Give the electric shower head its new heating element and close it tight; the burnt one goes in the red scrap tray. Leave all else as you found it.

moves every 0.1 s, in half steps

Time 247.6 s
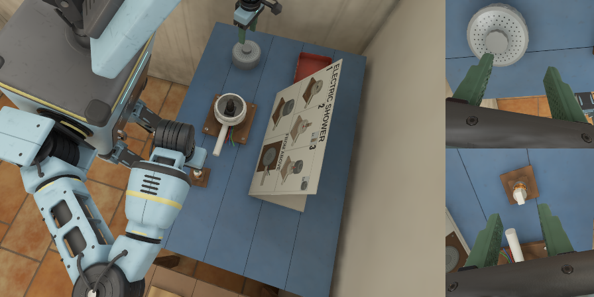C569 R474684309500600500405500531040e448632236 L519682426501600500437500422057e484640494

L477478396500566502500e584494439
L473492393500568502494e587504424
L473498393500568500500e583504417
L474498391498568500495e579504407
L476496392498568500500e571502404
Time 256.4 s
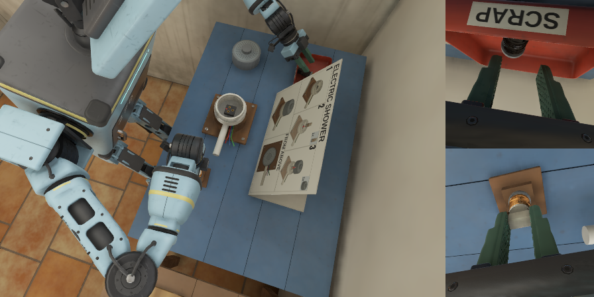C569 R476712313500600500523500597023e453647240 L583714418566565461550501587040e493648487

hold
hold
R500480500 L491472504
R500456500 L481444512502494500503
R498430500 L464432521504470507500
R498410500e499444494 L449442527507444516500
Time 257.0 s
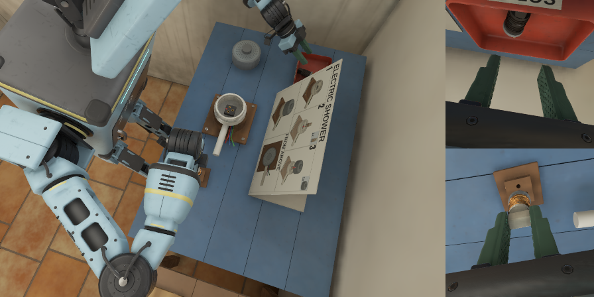C569 R476701313500600500523500597023e453643240 L577703422568568473536500593043e489645490

R498394500e499432498 L444462530505424522500e507484497
R498386501500498500500e497432503 L441486532503414523505
R497384514500486500500e505436513 L442494530500412525500
R491394529500468502500e516440526 L436502528496410526503
R484416552500444502500e532450540 L435500524492410525500
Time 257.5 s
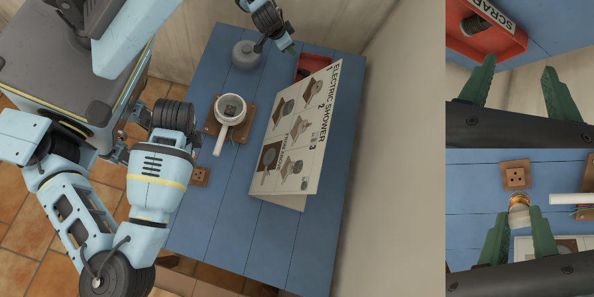C569 R475673316500600500511500599023e454625242 L562699429555581519466501594051e494643486

R477440573500424500500 L431498521488410524503
R475470582498414500500 L432498519485410521500
R476490585498410500500 L432498517481408518500
R481502582500410502500 L433498513478410513500
R488504577500412502500 L434496511477410511505
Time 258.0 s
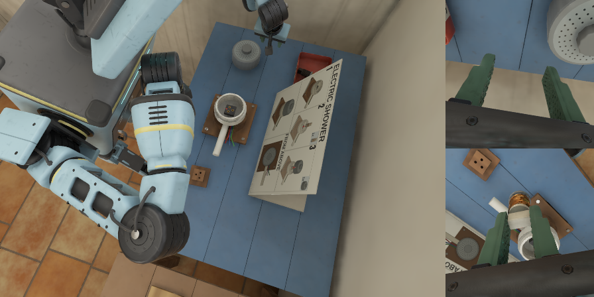C569 R469665339500600500431500572023e469621261 L542698435512594533405501530058e497643483

R498508571500412500500 L435496507474410506500
R509512566502410500500 L437496508473410502503
R523516561502410500500e527522560 L439496508474410498500
R535518553500412500500e516496547 L441496505477410495503
R547522546500412500500e513502542 L445496506478414489500
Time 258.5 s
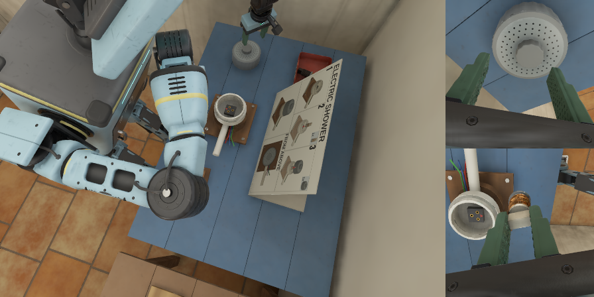C569 R475669356500600500400500496023e478625279 L525697437495599510414501449065e485642493

R558526542500410500500e514520536 L452498505480422487500
R570532537500410500500 L466516504488444491500
R579532533500410498500 L483530502493468494500
R582534527500412498500 L493524503497486497500
R582534527500414500500 L498508501
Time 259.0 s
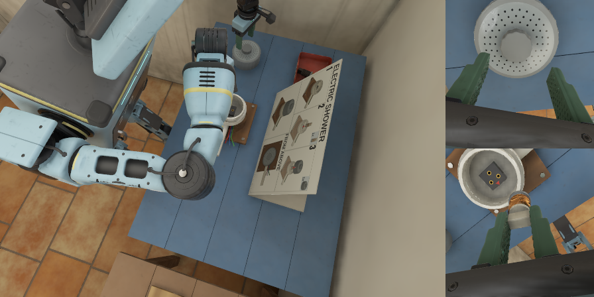C569 R495678365500600500436500423023e482632289 L519702438500600500439500421065e473641500

R570544524500426500500
R555556521502442499500
R532556512502466499500
R512550503
R502530499500498498500
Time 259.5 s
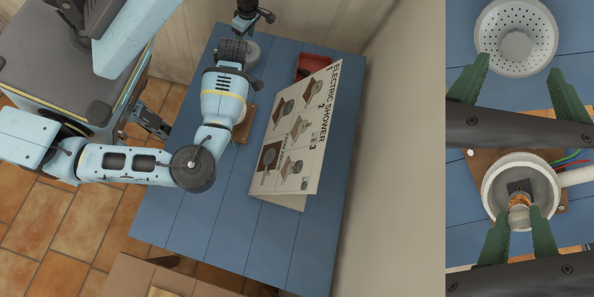C569 R505692368500600500468500405023e483640295 L519702438500600500439500421065e473641500

R500510500
hold
hold
R499504498
R497506497
R497510497
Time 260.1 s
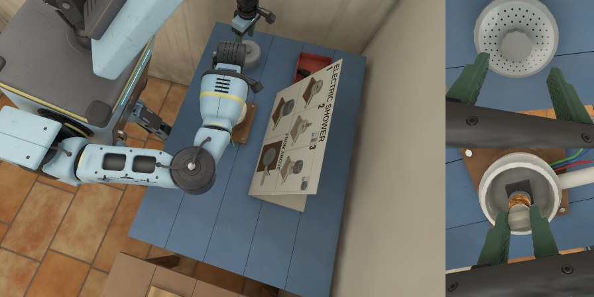C569 R505693368501600501468501405023e483641294 L519701438500600500439500421065e473641500

R498512500
R500514500
R500516500
R500514500
R500510500
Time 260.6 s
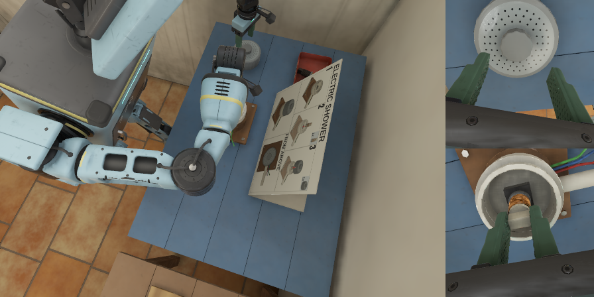C569 R505697368500600501468501405023e483643294 L519702438500600500439500421065e473641500

R500506500
hold
hold
R500506500
R500514500
R500516500
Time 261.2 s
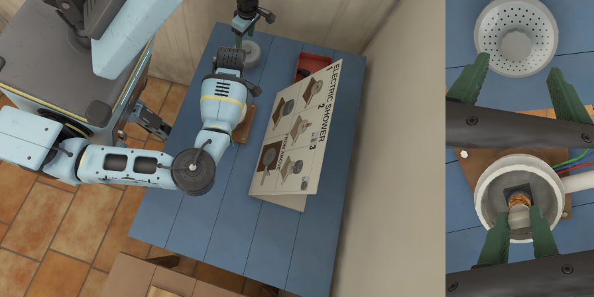C569 R505698368501600501468501405023e483644294 L519701438500600500439500421065e473641500

R500520500
R500522500
hold
R500516500
R500510500
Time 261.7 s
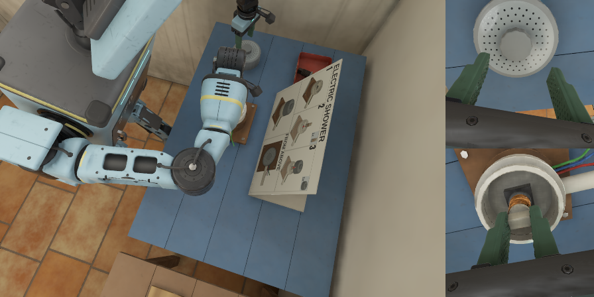C569 R505698368500600500468501405023e483644294 L519702438500600500439500421065e473641500

R498504500
R499500498500500500500
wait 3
R498498500
hold
hold
R500500500
hold
hold
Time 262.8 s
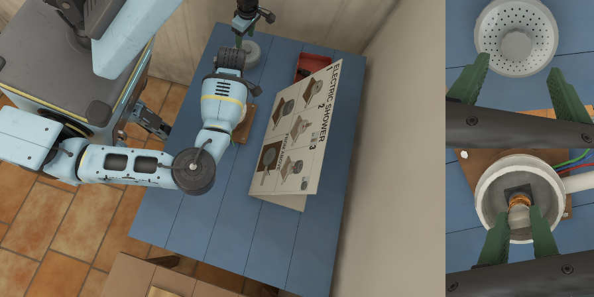C569 R505698368500600500468500405023e483644294 L519701438500600500439500421065e473641500

hold
R498500500500500500521 L511524498
L519548498
L515554499
L506544499
